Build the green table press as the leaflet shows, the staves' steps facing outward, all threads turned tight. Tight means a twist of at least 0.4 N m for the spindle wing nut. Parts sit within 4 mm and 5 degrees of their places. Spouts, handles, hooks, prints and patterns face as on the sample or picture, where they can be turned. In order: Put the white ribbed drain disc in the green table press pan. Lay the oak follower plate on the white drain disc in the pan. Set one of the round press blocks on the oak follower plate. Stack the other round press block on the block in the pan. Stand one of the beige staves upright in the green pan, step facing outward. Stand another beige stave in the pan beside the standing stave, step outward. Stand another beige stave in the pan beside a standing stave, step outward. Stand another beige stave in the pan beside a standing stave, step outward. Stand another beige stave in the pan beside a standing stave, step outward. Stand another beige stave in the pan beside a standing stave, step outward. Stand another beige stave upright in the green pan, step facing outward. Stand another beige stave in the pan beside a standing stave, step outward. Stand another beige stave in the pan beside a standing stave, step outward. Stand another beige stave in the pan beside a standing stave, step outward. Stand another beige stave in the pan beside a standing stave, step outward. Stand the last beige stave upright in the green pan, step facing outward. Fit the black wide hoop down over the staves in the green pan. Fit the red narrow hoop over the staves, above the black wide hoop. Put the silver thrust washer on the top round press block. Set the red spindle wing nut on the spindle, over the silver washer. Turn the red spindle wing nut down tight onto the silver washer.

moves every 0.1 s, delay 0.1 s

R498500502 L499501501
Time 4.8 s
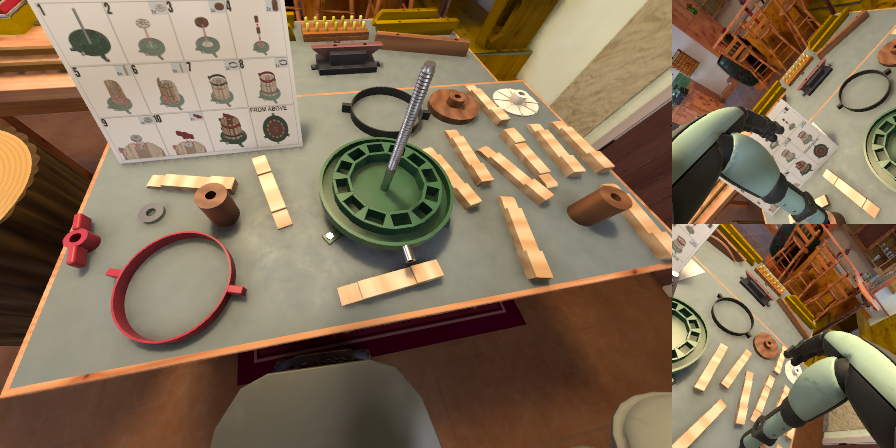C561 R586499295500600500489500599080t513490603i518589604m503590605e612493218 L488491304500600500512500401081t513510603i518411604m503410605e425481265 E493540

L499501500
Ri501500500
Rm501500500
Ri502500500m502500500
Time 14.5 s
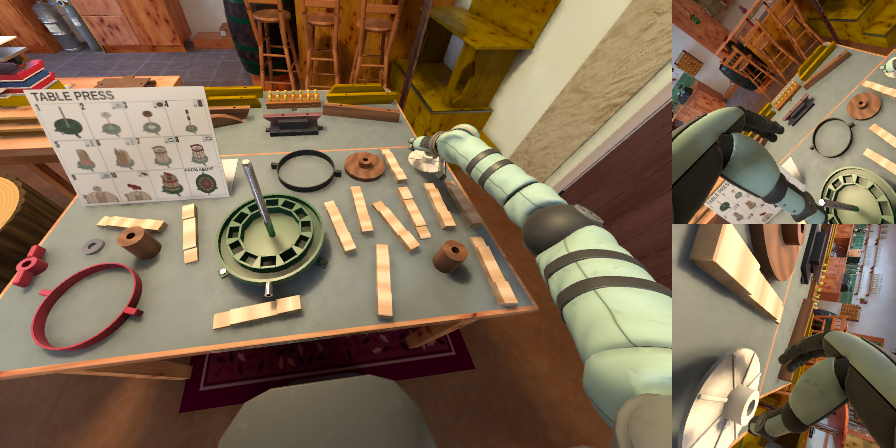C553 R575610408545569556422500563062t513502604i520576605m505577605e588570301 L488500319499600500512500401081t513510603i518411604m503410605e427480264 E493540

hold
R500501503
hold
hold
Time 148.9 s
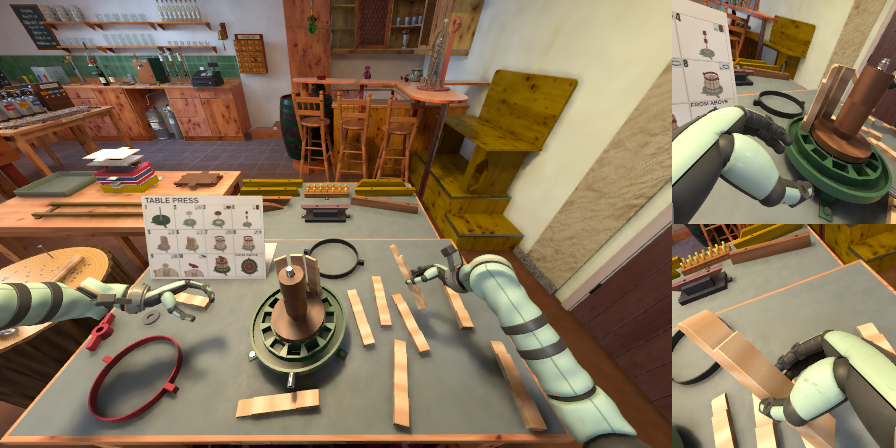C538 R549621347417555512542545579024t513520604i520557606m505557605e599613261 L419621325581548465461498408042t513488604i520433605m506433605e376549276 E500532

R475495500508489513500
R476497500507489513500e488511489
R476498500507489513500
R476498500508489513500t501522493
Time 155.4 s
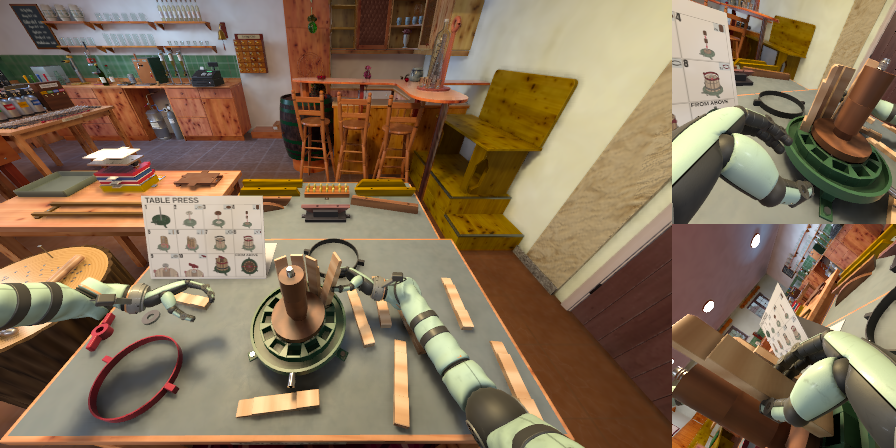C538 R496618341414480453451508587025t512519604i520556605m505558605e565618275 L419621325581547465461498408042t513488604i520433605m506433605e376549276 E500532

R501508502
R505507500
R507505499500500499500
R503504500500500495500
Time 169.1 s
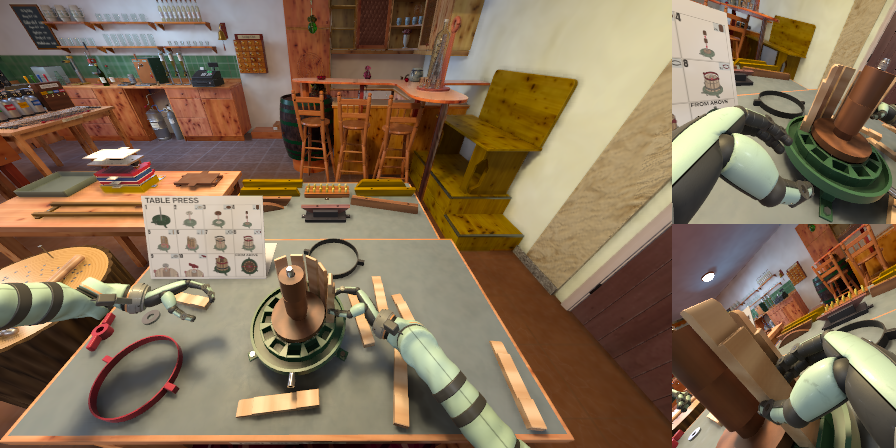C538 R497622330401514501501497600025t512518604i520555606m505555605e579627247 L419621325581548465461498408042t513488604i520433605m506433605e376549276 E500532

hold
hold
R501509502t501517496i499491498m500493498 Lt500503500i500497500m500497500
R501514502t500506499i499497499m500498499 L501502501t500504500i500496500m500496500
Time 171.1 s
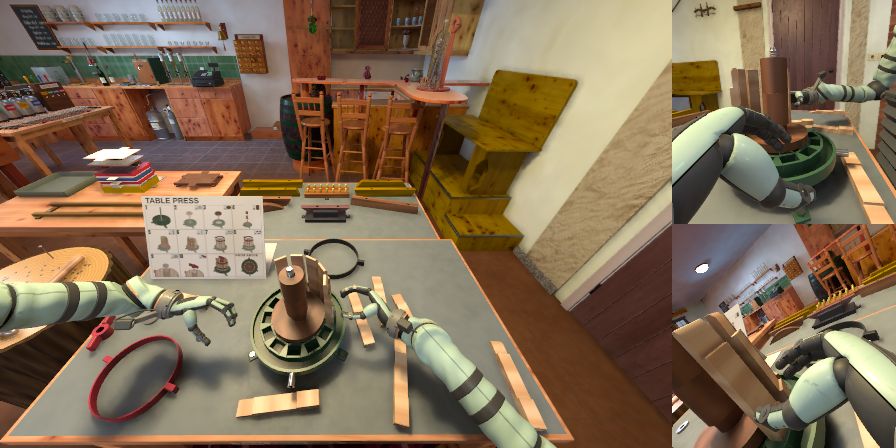C538 R506624330401517501501498600042t513512604i520567605m505566605e588624247 L433626313560562449421534449050t513492604i520429605m506429605e380556282 E500532

R517501501 L513508490511515498500
R518501501 L513508491511514498500
R518502500 L513508491511514499500
R518502500 L513508490512515499500
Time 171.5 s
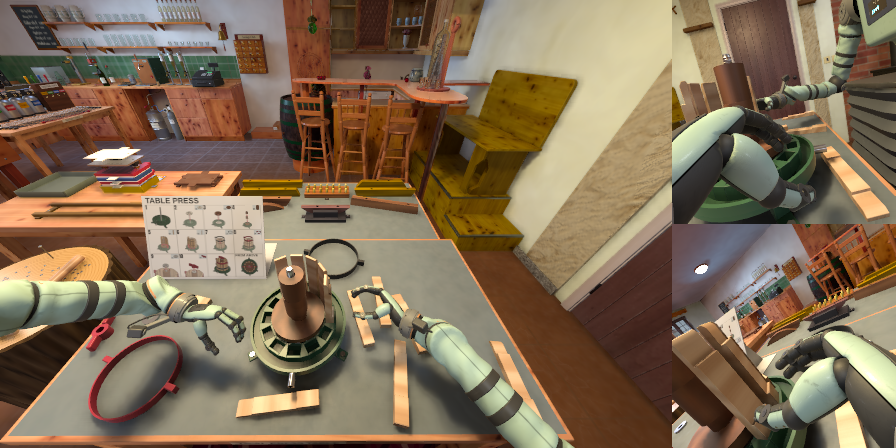C538 R513623329401517501501498600042t513512604i520567605m505566605e593622246 L439629307550569448414544475050t513492604i520429605m506429605e382558284 E500532

R519501500 L513508490511515498500
R520501500 L512508491511515498500e501493502
R519501500 L511508491511515498500e501492502
R519502500 L511508491511514499500
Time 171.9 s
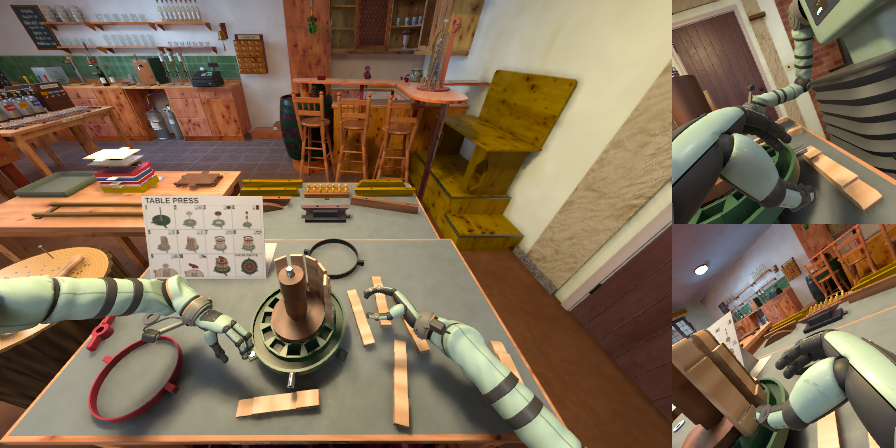C538 R521623329401517501501498600042t513512604i520567605m505566605e597620243 L444632302541577451413548504050t513492604i520429605m506429605e385559288 E500532

R519502500 L511508491511514499500
R519501500 L510508491511515498500
R519501500 L509508492511515498500
R519502500 L510508493511515499500
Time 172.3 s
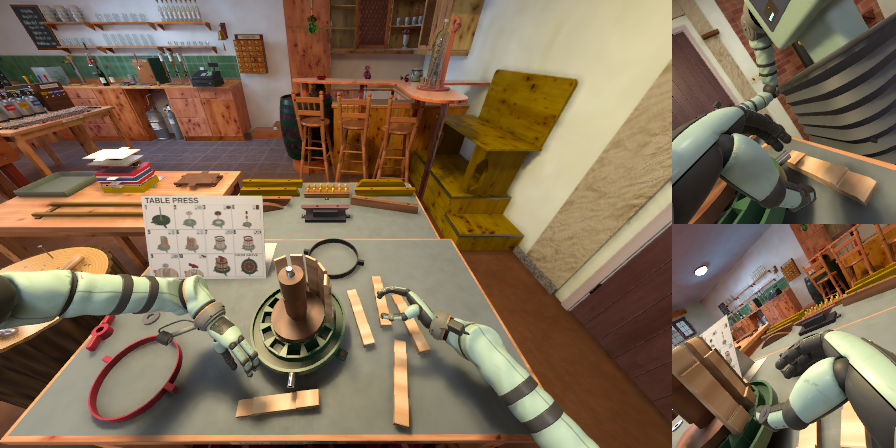C538 R529622328401517501500498600042t513512604i520567605m505566605e600618240 L449635297533584457418548531050t513492604i520429605m506429605e388559291 E500532

R519501501 L510507493511515499500
R519501501 L509507493511514498500
R518501500 L509507493511514498500
R518501499 L509508493511515499500
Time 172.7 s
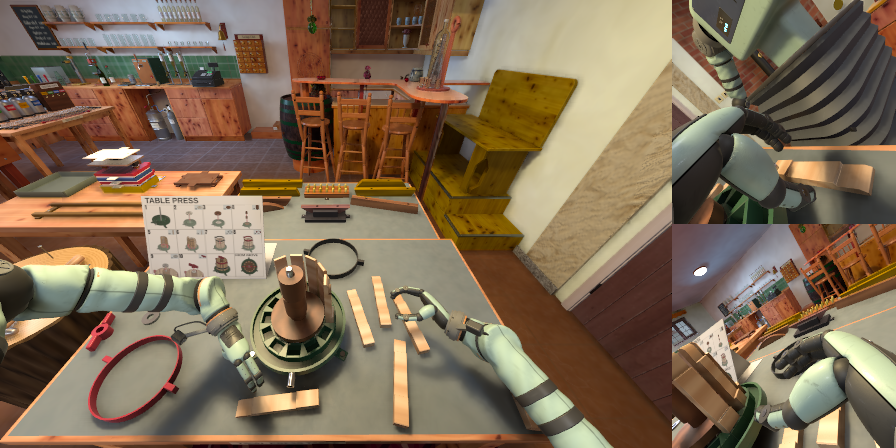C538 R538622327401517501500498600042t513512604i520567605m505566605e603617238 L453637293526590466429542557050t513492604i520429605m506429605e391558293 E500532

R518501500 L508508494511515499500
R517502500 L508507495511515498500
R515501500 L508507495511514498500
R513501500 L508507495511514499500
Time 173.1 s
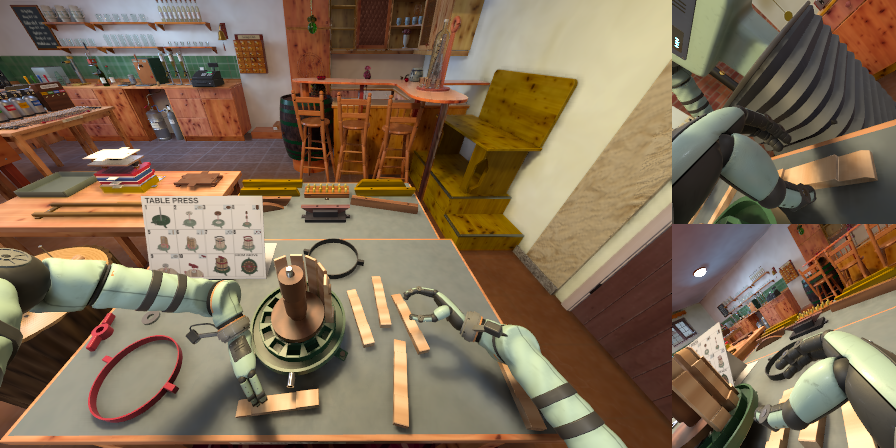C538 R546622327401517501500498600042t513512604i520567605m505566605e605615235 L457640290522595477446531578050t513492604i520429605m506429605e395557297 E500532

R512501501 L508507496511515499500
R511501501 L508507497511515498500
R510502501 L508507497511515498500e510488507
R508502501 L507507498511514499500
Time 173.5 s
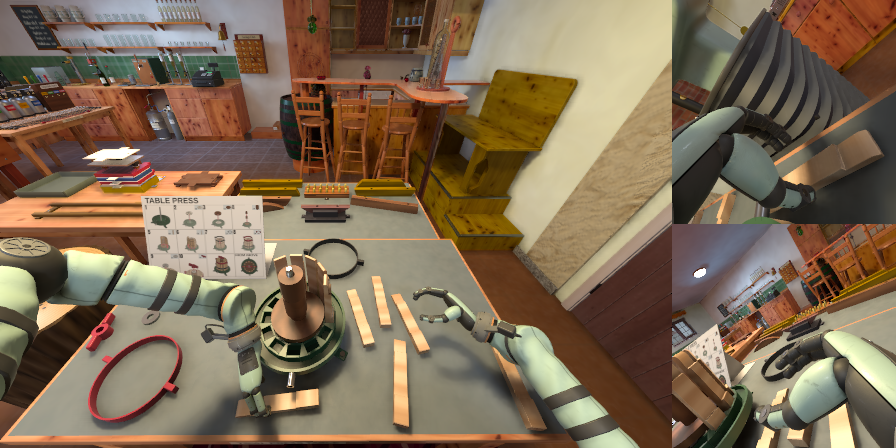C538 R551621326401517501500498600042t513512604i520567605m505566605e606614234 L461643288521597489466518592050t513492604i520429605m506429605e399555300 E500532

R506501501 L506506499510512499500
R505501501 L505505500508511499500
R505502501 L503504501506508499500
R504502501 L502503502504505500500
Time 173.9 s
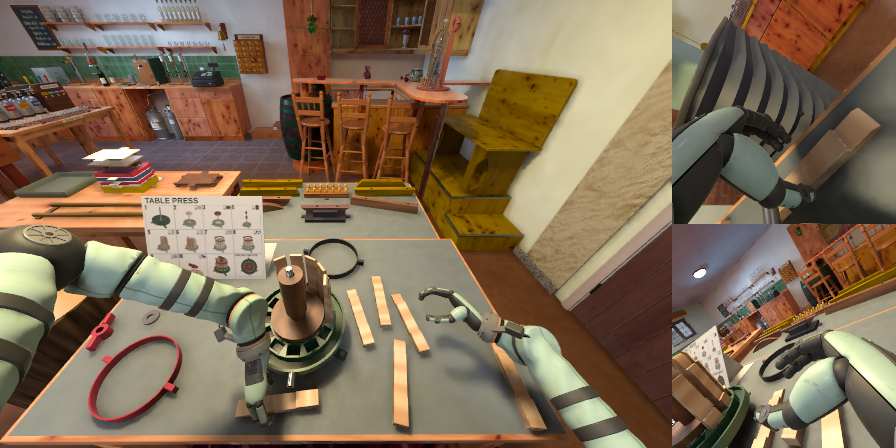C538 R554621326401517501500498600042t513512604i520567605m505566605e607614234 L464645287521598500485503599050t513492604i520429605m506429605e404552303 E500532

R502502501 L500503502
hold
hold
hold
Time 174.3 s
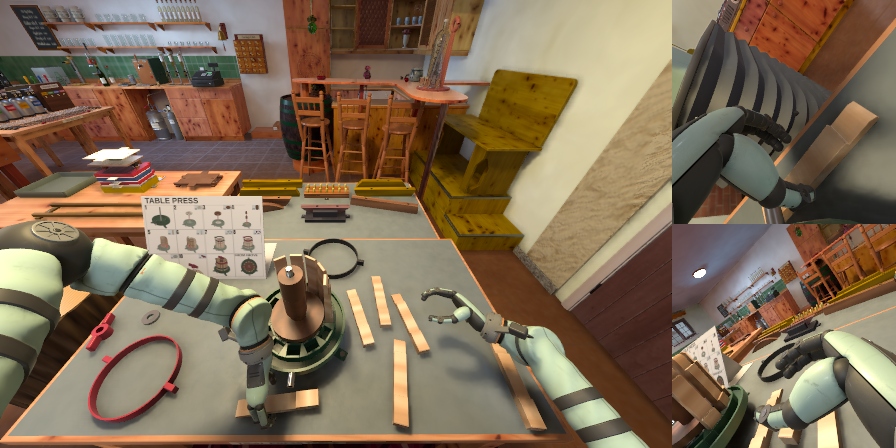C538 R556621326401517501500498600042t513512604i520567605m505566605e607614233 L465645287522598503490500599050t513492604i520429605m506429605e406552304 E500532

hold
hold
R499501501
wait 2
L499510503t500496500i500503500m500502500
L498517503500500499500t500494500i500505500m500505500
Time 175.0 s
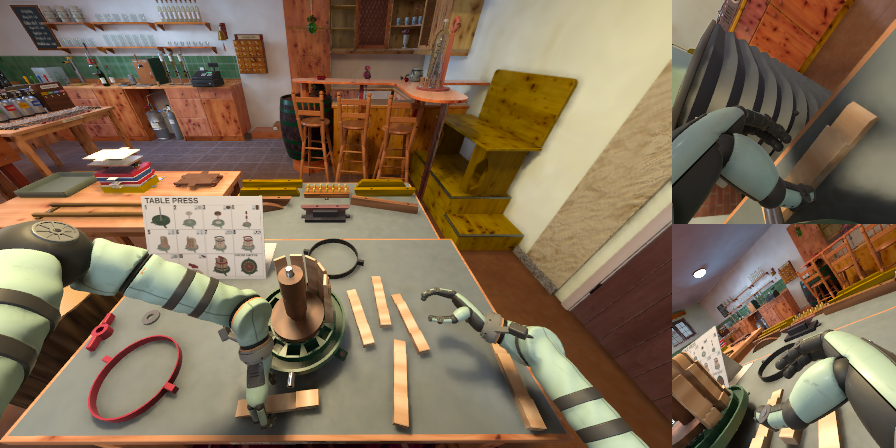C538 R555621326401517501500498600042t513512604i520567605m505566605e607613233 L464645287522598502490500599050t513492604i520429605m506429605e406552304 E500532

L498519503t500494500i500505500
L498518503t500495500i500505500m500504500
L499512503t500496500i500505500m500504500
L499506502t500496500i500505500m500504500
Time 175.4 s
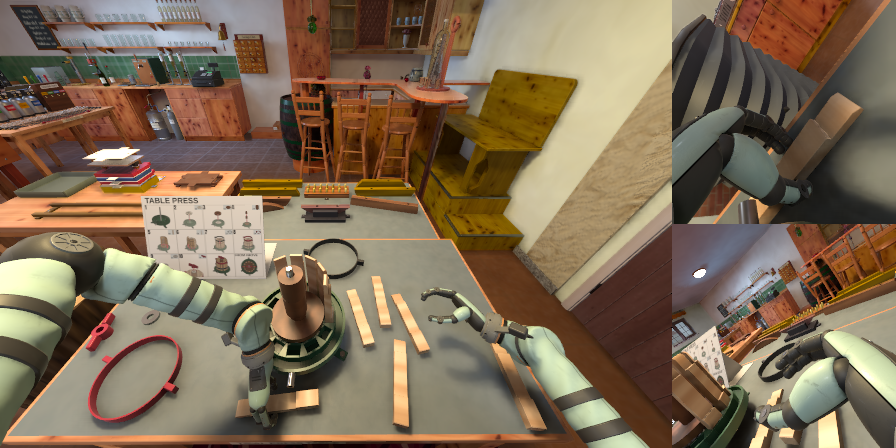C538 R556621326401517501500498600042t513512604i520567605m505566605e607613233 L464652287523597502490500599040t513486604i520434605m506434605e407558304 E500532

Li500504500m500504500
Lt500496500i500505500m500504500
Lt500496500m500504500
Lt500496500i500505500m500504500
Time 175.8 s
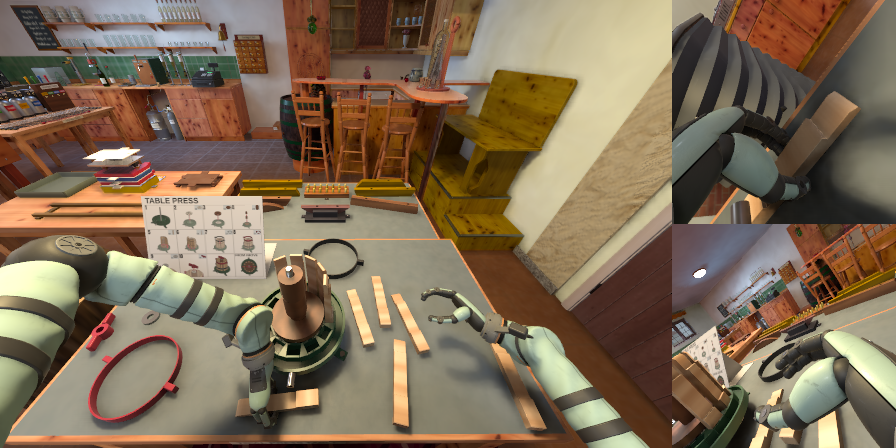C537 R555621326401517501500498600042t513512604i520567605m505566605e607614233 L464653287523597502489500599031t513483604i520439605m506438605e407558304 E500532

Lt500499500i500505500m500504500
Lt500501500m500499500
Lt500495499i500502499m500501499
Lt501486497i500505499m499505499
Lt502478494i499508498m499509497
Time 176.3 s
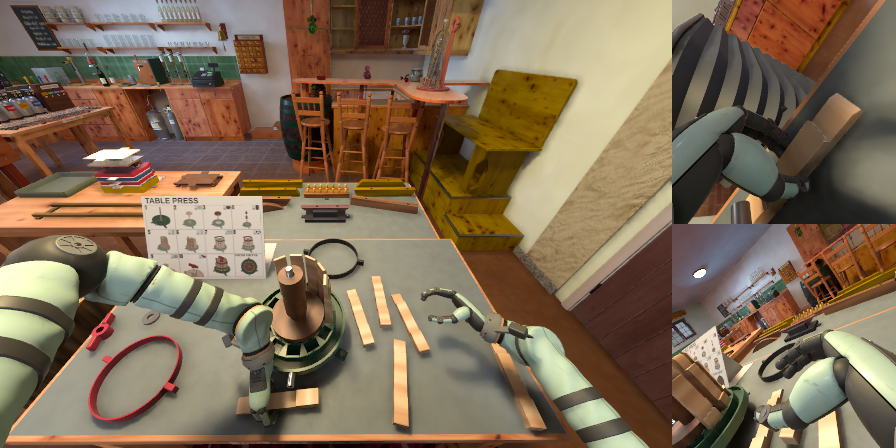C537 R555621326401517501500498600042t513512604i520567605m505566605e607614233 L464653287523597502489500599028t513482605i520442606m506440605e407558304 E500532

Lt502478493i499510497m499510497
Li499512497m500511496
hold
hold
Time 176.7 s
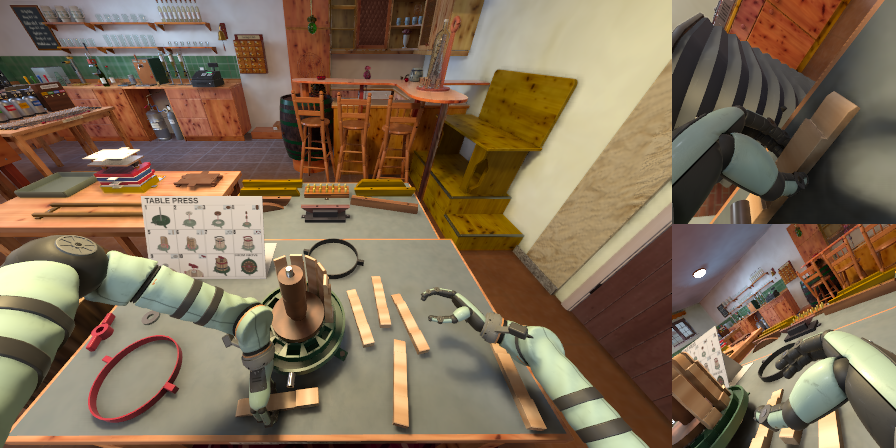C538 R555621326401517501500498600042t513512604i520567605m505566605e607614233 L464653287523597502489500599025t513478604i520441605m505441605e407558304 E500532

Lt501480494
L499504502
hold
L501503500500501501500
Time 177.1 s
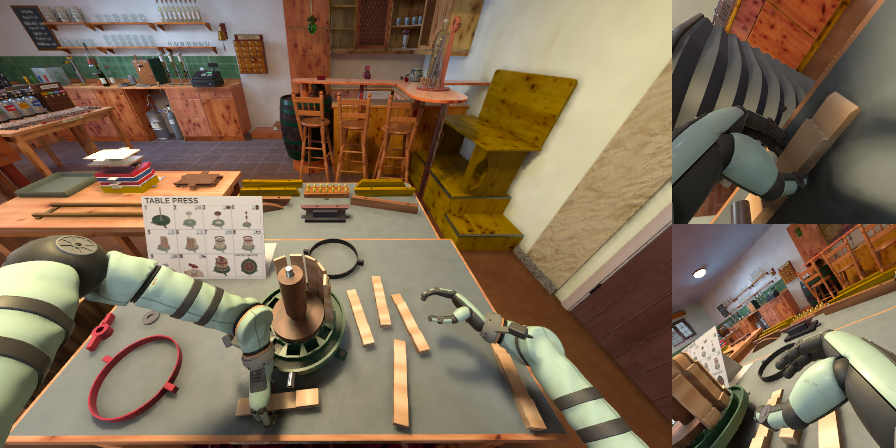C538 R555621326401517501500498600042t513512604i520567605m505566605e607614233 L464653287523597502489500599025t513479604i520442605m506441605e407558304 E500532

L502502498
L503501497
L504498496t501485496i499507498m499507498
L504491495499499500500
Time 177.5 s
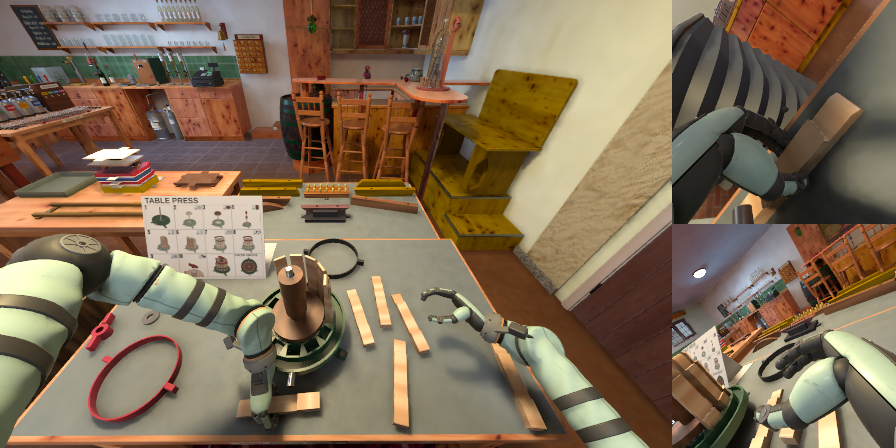C538 R555621326401517501500498600042t513512604i520567605m505566605e607613233 L465653285522598502490500600025t513479604i520442605m506442605e408558304 E500532

L503485495498499500500
L500478497496497501500
L498470499493494501500t502483495i499509498m500509497
L496465499489492501500t502481495i499510498m500510497
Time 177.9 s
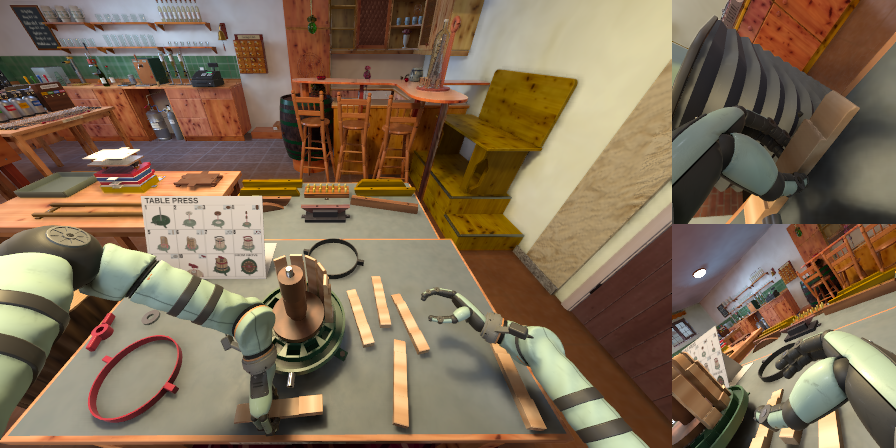C538 R555621326401517501500498600042t513512604i520567605m505566605e607613233 L466645283521598500488503599025t513479604i520442605m505441605e407553304 E500532

L494463499487490502500t502479493i499511497m500511496
L494464500485489502500
L493466501484489502500
L493469504485489503500
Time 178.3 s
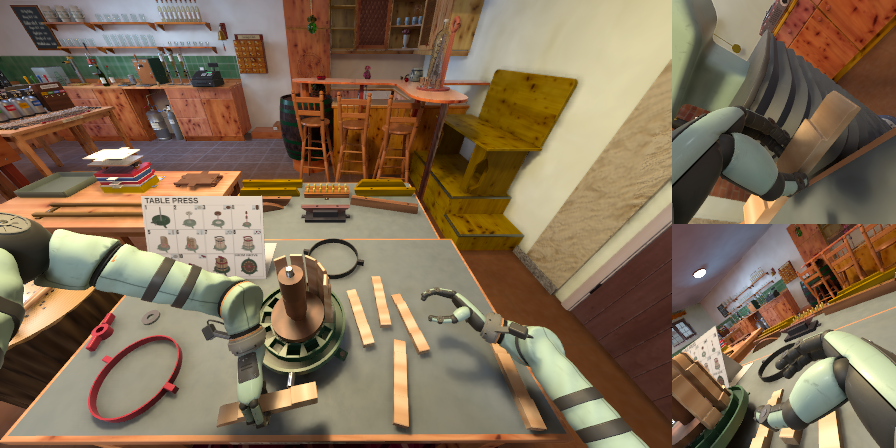C538 R556621326401517501500498600042t513512604i520567605m505566605e607614233 L465628281520597485473520594025t513479604i520442605m506442605e399546300 E500532

L492473506485489503500
L492477507484488502500
L492480508484488502500
L491483510485488502500
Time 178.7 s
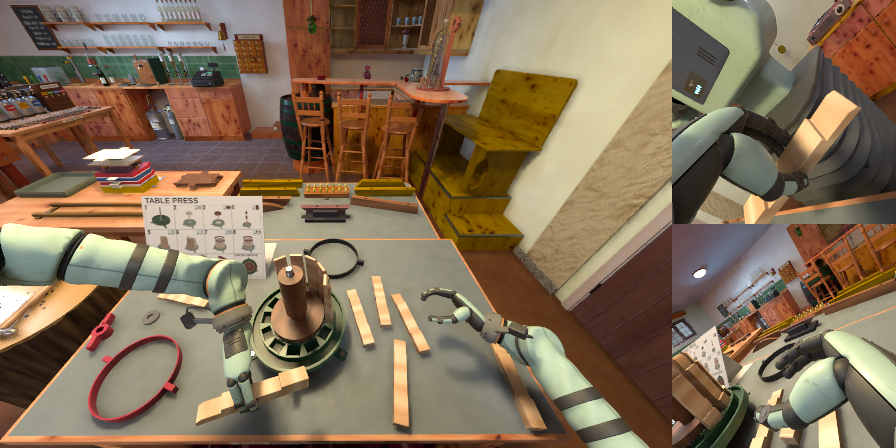C538 R555621326401517501500498600042t513512604i520567605m505566605e607614233 L461615282520592467456539581025t513479604i520442605m506442605e394542295 E500532

L490486512485489502500
L491489513485489502500
L491491515485488502500
L491493516485488503500e492497492
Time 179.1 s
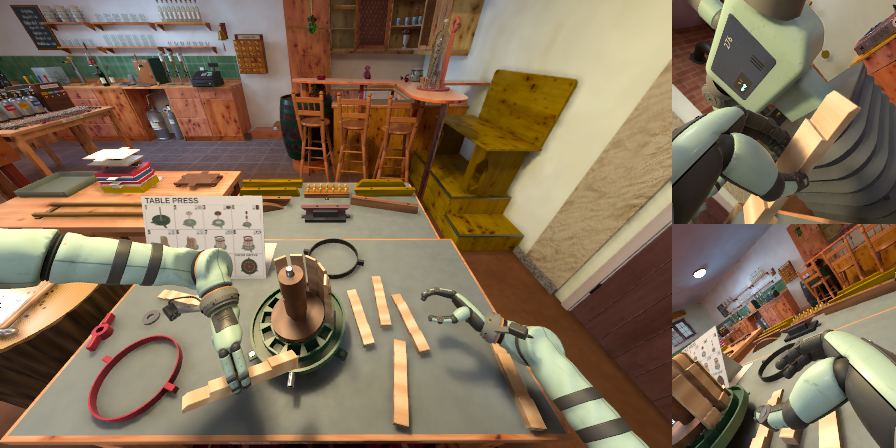C538 R556621326401517501500498600042t513512604i520567605m505566605e607614233 L458607285525583451442553561025t513479604i520442605m506442605e390542292 E500532

L491496517486489503500
L491498519486489502500t502482495i498509498m499509497
L491499519485489502500t502485496i499507498m499507497
L491501520485489502500t502484496i499508498m499508497
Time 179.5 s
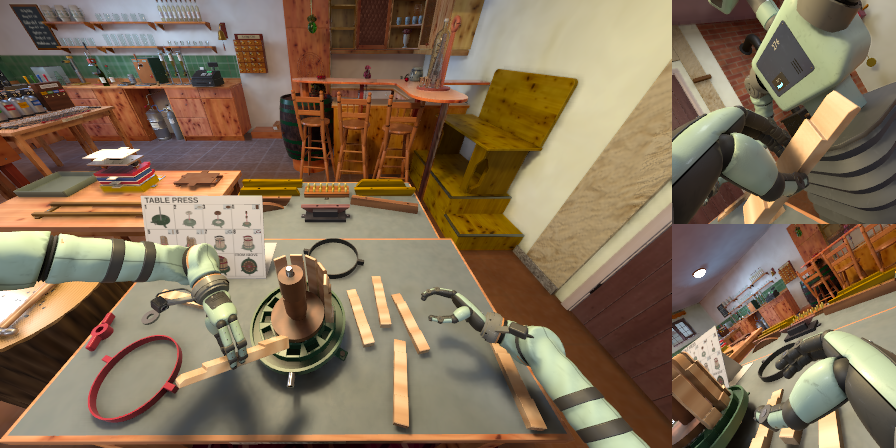C538 R556621326401517501500498600042t513512604i520567605m505566605e607613233 L454603292532572438430562536025t513479604i520442605m506442605e389544292 E500532

L491502522485488502500t501485496i499507498m499507497
L491503523486488503500t501483495i499509498m500508497
L491504523486489503500t501480494m500509497
L492505524486489502500t501478493i499511497m500510496
